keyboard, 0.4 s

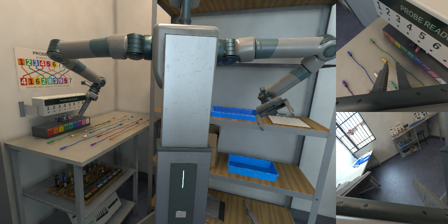R 508 188 804, -25 33 -91, -69 60 41, 128. L -593 288 1225, -42 86 -27, -54 0 84, 22. Base. Camera 1235, 1 20 98, 100 -4 0

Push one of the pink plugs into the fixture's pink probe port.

L> d6 f26 w18 q15
